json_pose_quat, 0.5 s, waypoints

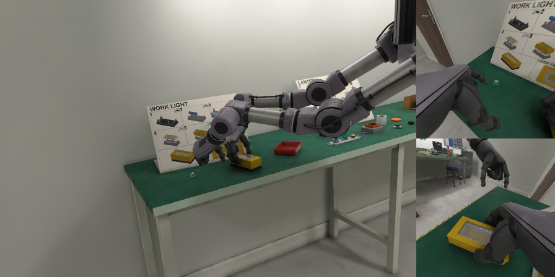R 630 -143 37, -32 24 -91, 60 80 0, 52, tips 14 11 124, 23 78 125, 5 78 125, -11 40 62, -27 38 56. L 721 24 93, -4 -51 -86, -100 -2 6, 54, tips 15 1 124, 25 -93 126, 5 -43 74, -11 -40 66, -27 -38 60. Base. Camera 385 1126 493, 28 -92 -27, -96 -26 -10
{"right": {"position": [0.630, -0.143, 0.037], "rotation": [0.197, -0.310, -0.928, -0.066], "gripper": 0.052, "thumb": [0.014, 0.011, 0.124], "index": [0.023, 0.078, 0.125], "middle": [0.005, 0.078, 0.125], "ring": [-0.011, 0.040, 0.062], "little": [-0.027, 0.038, 0.056]}, "left": {"position": [0.721, 0.024, 0.093], "rotation": [0.207, 0.693, -0.669, 0.170], "gripper": 0.054, "thumb": [0.015, 0.001, 0.124], "index": [0.025, -0.093, 0.126], "middle": [0.005, -0.043, 0.074], "ring": [-0.011, -0.040, 0.066], "little": [-0.027, -0.038, 0.060]}, "base": [0.000, 0.000, 0.000]}

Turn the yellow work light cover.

{"right": {"position": [0.660, -0.117, 0.054], "rotation": [0.181, -0.473, -0.857, -0.099], "gripper": 0.037, "thumb": [0.019, 0.050, 0.114], "index": [0.021, 0.057, 0.120], "middle": [0.005, 0.058, 0.119], "ring": [-0.011, 0.041, 0.057], "little": [-0.027, 0.039, 0.053]}, "left": {"position": [0.721, 0.024, 0.094], "index": [0.025, -0.094, 0.126], "middle": [0.005, -0.043, 0.075]}}
